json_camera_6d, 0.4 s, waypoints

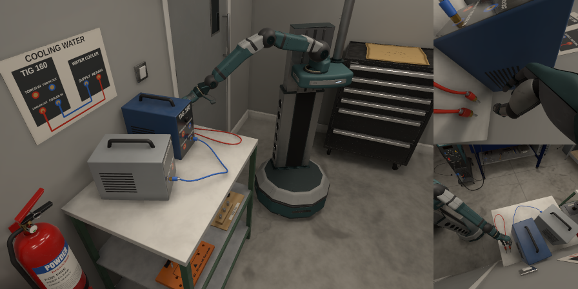R -198 -175 1534, -49 55 68, -68 25 -69, 20, tips 15 22 124, 15 71 125, 6 43 74. Base. Camera 1725, -3 -81 -59
{"arm": {"position": [-0.198, -0.175, 1.534], "rotation": [0.548, 0.799, -0.248, -0.676, 0.249, -0.693], "gripper": 0.020, "thumb": [0.015, 0.022, 0.124], "index": [0.015, 0.071, 0.125], "middle": [0.006, 0.043, 0.074]}, "base": [0.000, 0.000, 0.000]}

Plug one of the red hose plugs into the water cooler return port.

{"arm": {"position": [-0.212, -0.106, 1.567], "rotation": [0.580, 0.784, 0.223, -0.438, 0.531, -0.725], "gripper": 0.020, "thumb": [0.015, 0.023, 0.124], "index": [0.015, 0.071, 0.125], "middle": [0.006, 0.043, 0.074]}, "base": [0.000, 0.000, 0.000]}
